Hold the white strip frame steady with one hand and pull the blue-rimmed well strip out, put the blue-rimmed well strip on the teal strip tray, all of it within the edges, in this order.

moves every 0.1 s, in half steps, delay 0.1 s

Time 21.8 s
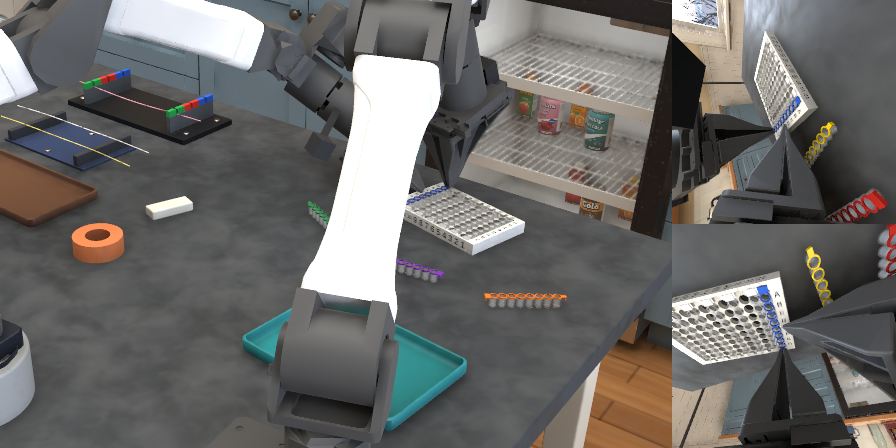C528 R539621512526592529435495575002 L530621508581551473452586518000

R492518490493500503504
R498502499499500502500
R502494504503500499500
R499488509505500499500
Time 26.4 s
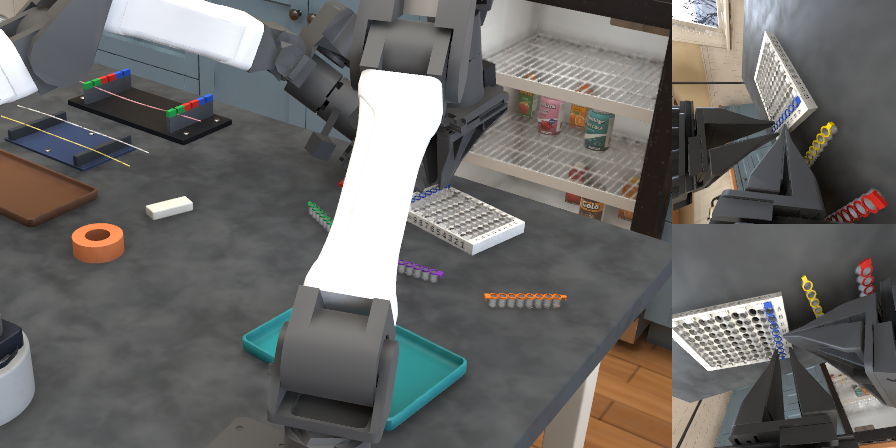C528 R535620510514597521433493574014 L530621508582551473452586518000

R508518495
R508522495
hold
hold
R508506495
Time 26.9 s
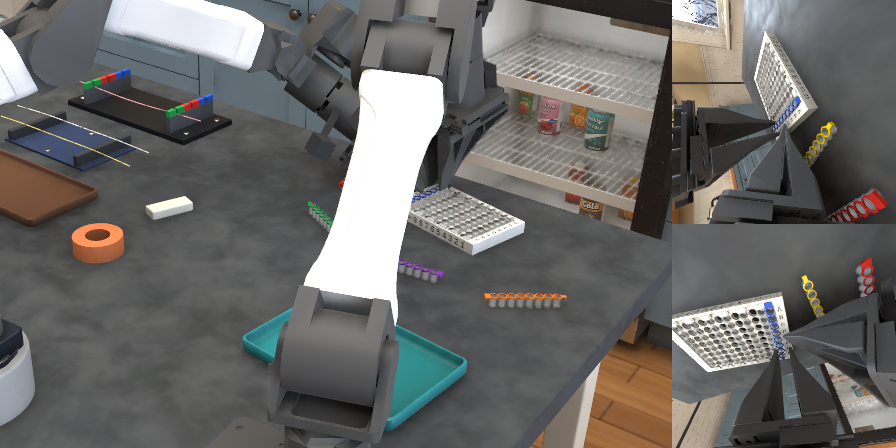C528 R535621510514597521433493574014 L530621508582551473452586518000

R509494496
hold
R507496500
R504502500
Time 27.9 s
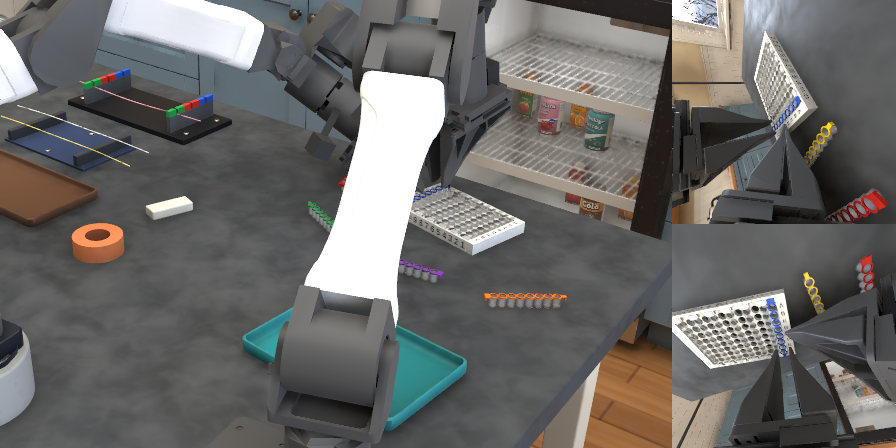C528 R536620510514597521433494574014 L530621508582551473452586518000

R504520498496500500500
R504524490493500500500
R502530485489500503500
R503530483
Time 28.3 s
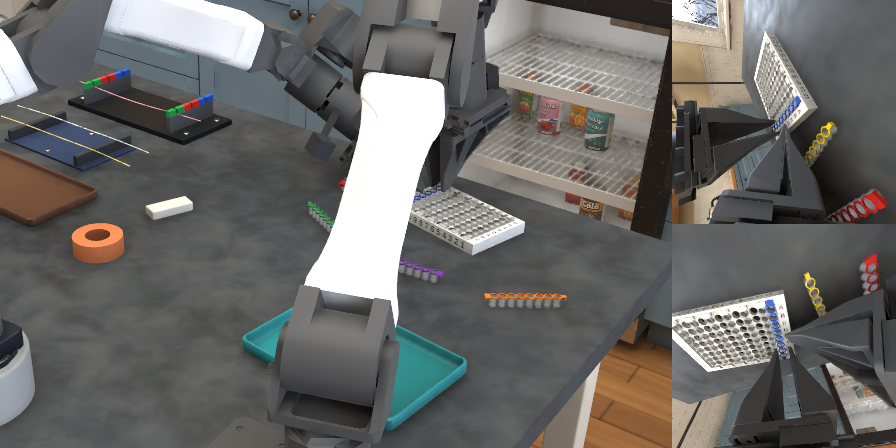C528 R536621510514597520433494574014 L530621508582551473452586518000

R499530486
hold
hold
R502530485490500501486
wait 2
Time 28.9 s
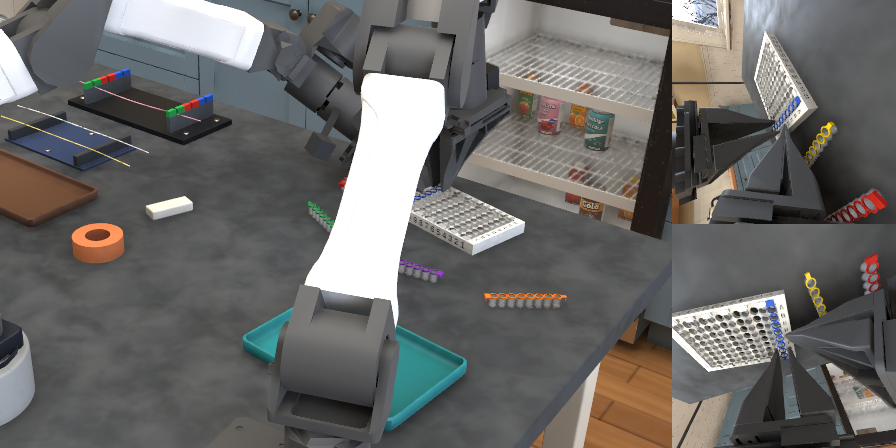C528 R536621510514597520433495574007 L530621508582551473452586518000

hold
R498532487
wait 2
R500510496496500502500
R501488503501500503500 L445654490495492546500
R501468510503498502500 L430688488493490557500
R501448517507498504500 L411730485492488570500
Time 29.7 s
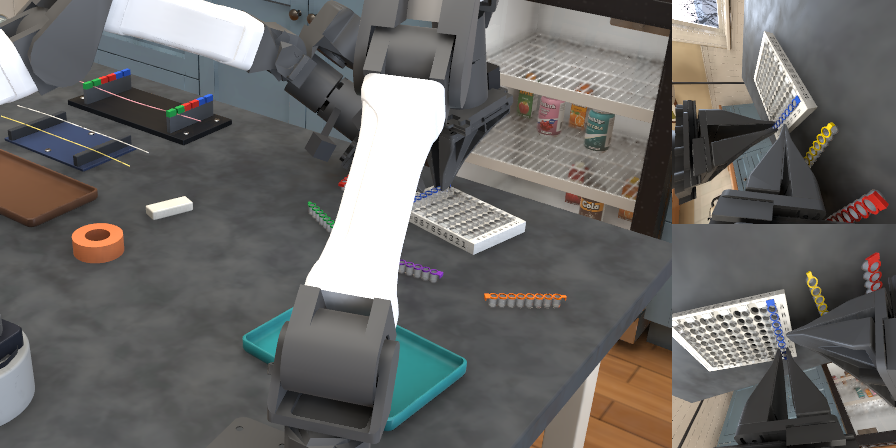C528 R536621510514597519434494575007 L530621508582551473452586518000

R504432521512498503500 L391764478491488584500
R503422523517498503500 L378786477490486590500
R501430517 L392760481492488579500
R500442512513500501500 L411722485493490566500
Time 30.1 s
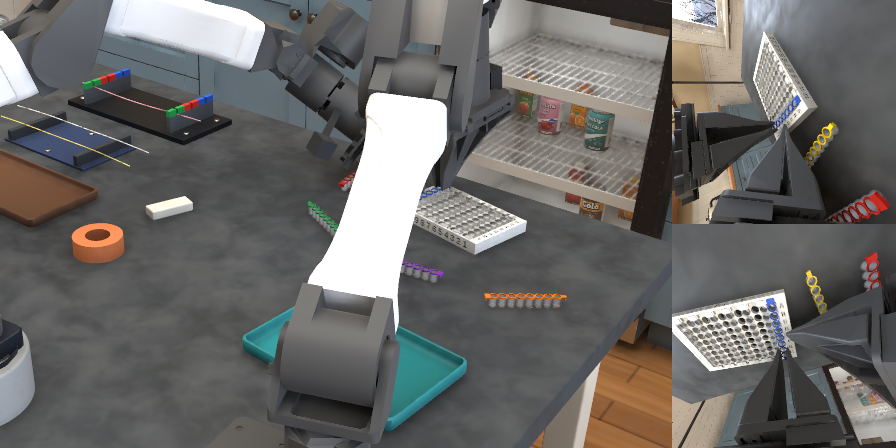C528 R537619511511598518434494575007 L530622508581552473450585517000

R499456509512500500500 L430684488494492555500
R499464509509498501500 L445652487493494545500
R502464508 L446646493495492544500
R502464508 L447646487
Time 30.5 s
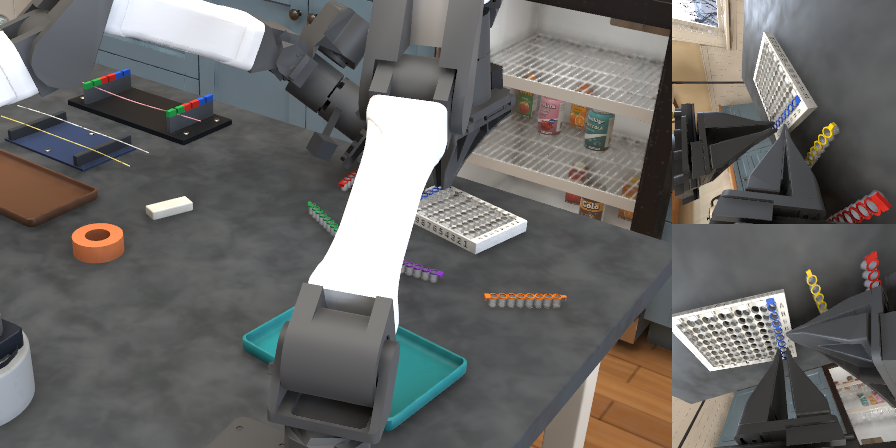C528 R536620510511598516433495574007 L530621509582551473452586517000

hold
hold
R498484503506500501500
R497500498502500501500
R499504497
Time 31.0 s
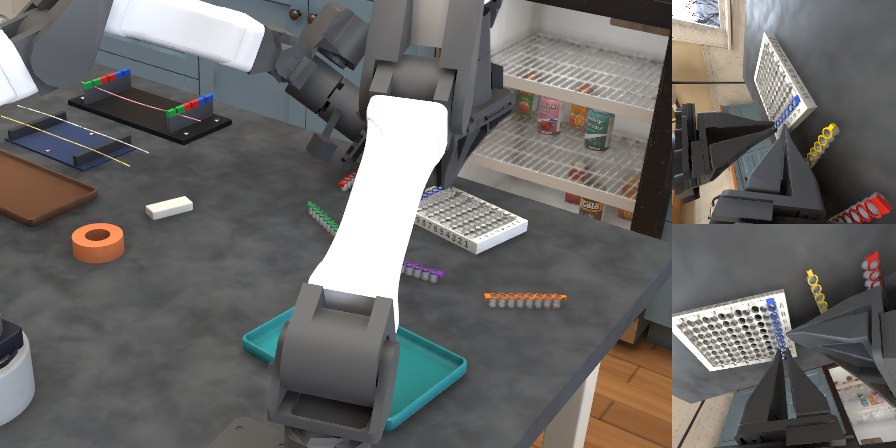C528 R536620510511598516433495574007 L530621508582550473453586517000

R499502497
hold
hold
R498506499501500498510
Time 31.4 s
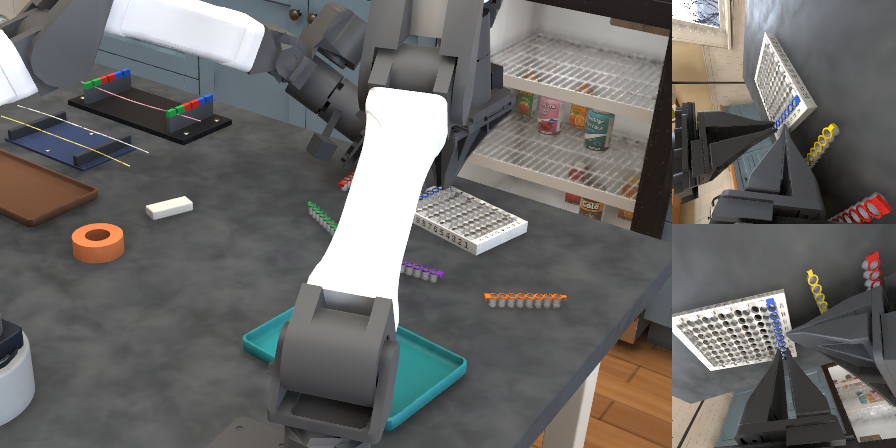C528 R536620510512598517433495574007 L530621508582550473453586517000

R498510496505500496505
R498520492500502496500
R496528488496500500500
R495528490
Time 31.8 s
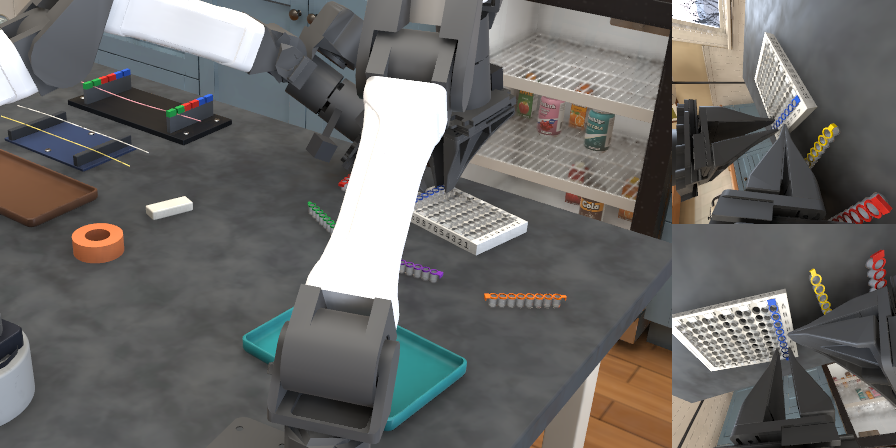C528 R536621509514597518433495574012 L530621508582550473453586517000

hold
hold
hold
hold
R494524491492500502488
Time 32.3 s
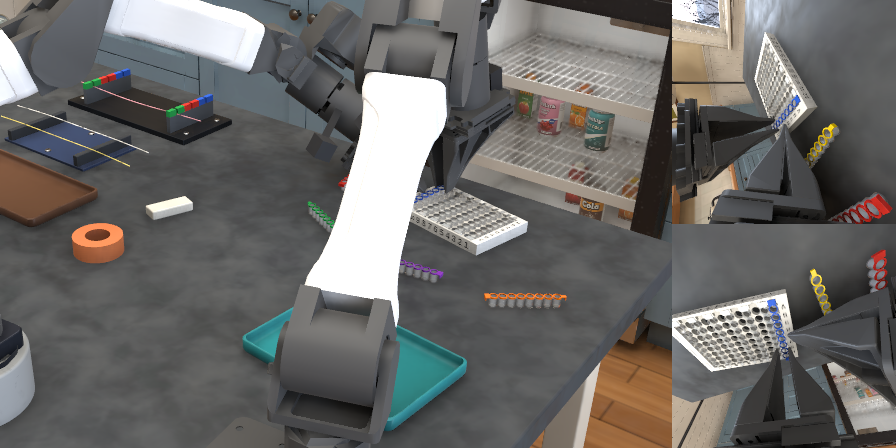C528 R536621509514597520433495574012 L530621508582550473453586517000

R493520493
R494520494495500501500
R494520494
hold
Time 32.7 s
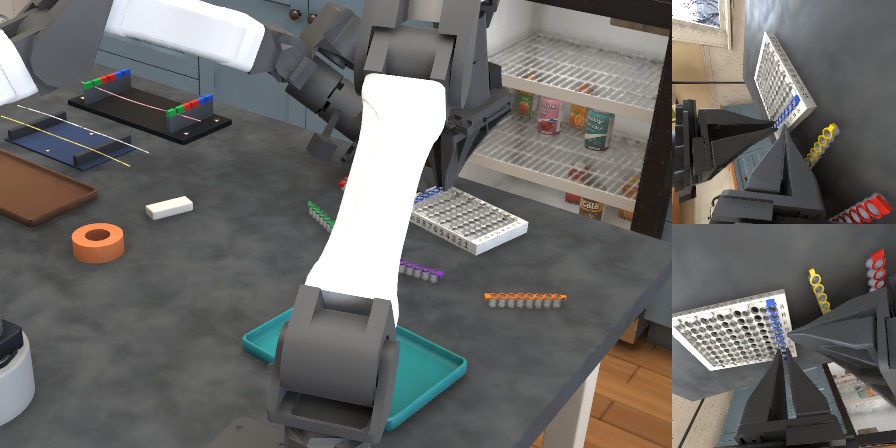C528 R536621510515597519433495574007 L530621508582550473453586517000

R493522493493500503500
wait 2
R497498501499500502500
R500476507504500500500 L442652491494492548500
R498458515508498502500 L426686487494490560500
R501444522510498504500 L407724483492490570500
R499428525514498504500 L386760480491488584500
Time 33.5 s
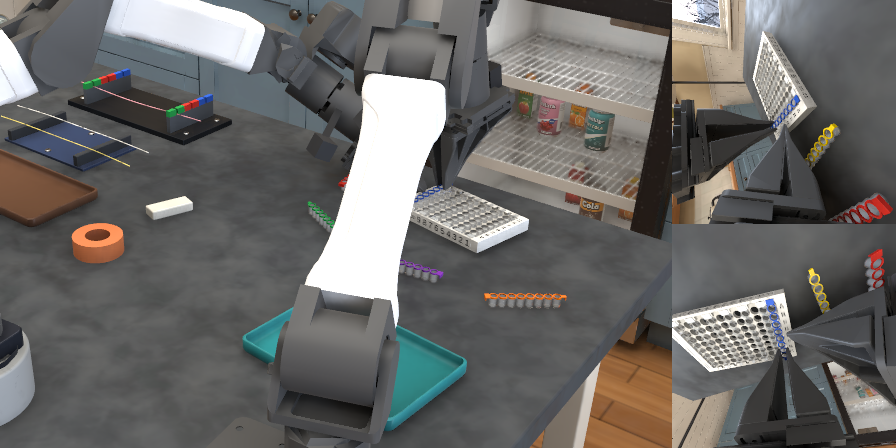C528 R537620509514597519434495575007 L530622508582551473452586517000

R499420525516500505500 L371784473491488591500
R497428520 L385760481492488582500
R496440514512498503500 L410722483492490570500
R494462506507498504500 L430684488493492557500
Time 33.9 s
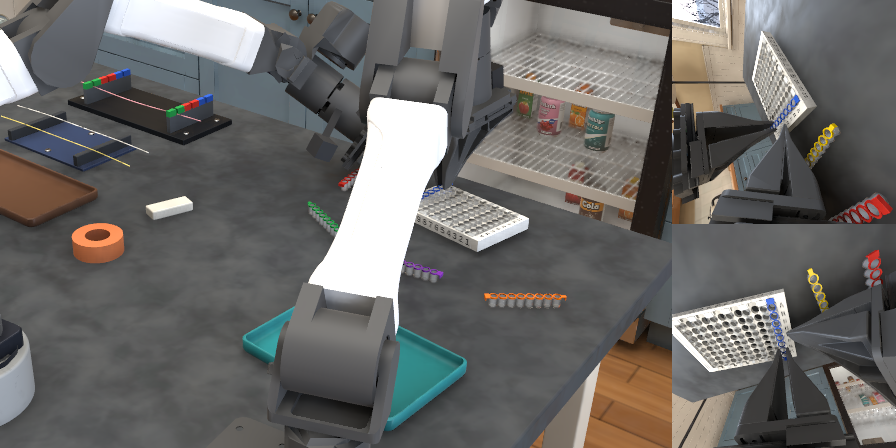C528 R537618511512598518434494575007 L530622509582551473452586517000

R497484501501500505500 L445650494494492548500
R493492496 L450646490496494545500
L450646490
hold
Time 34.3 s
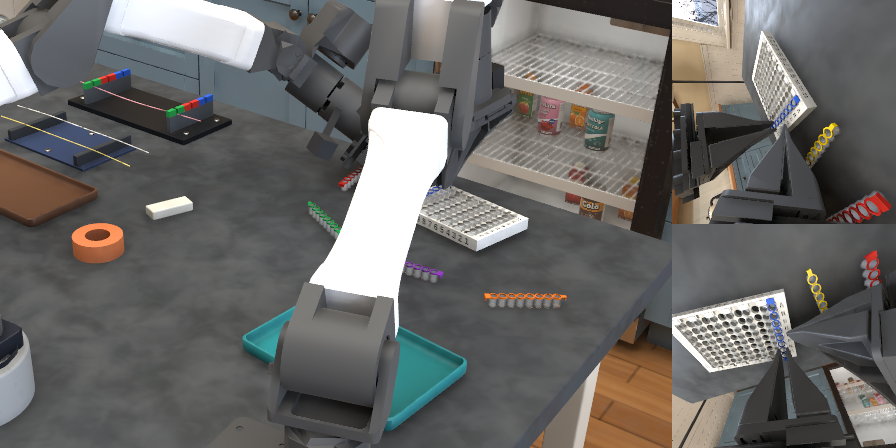C528 R537618512512598518434494575007 L530621508582551473452586517000

hold
hold
R496476507508498498510
R491482499508500498506
R494488494509500496500
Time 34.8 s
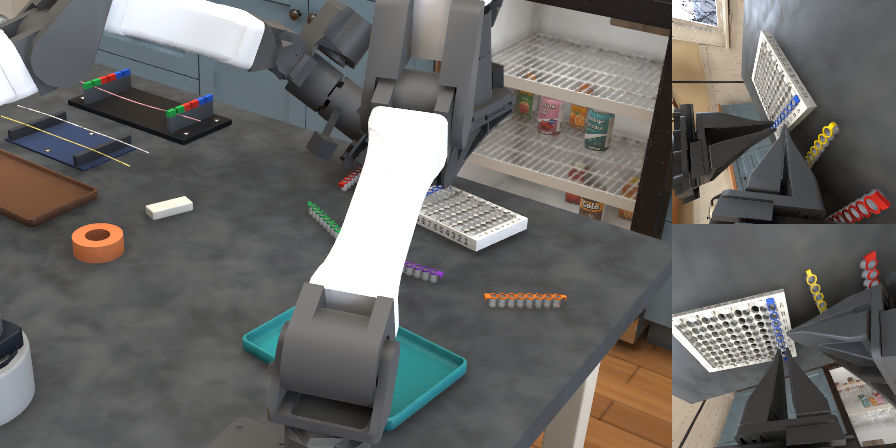C528 R536620510511598515433496574014 L530621509581552473451586517000

R493498493508500495500
R493504496
R494506499
hold
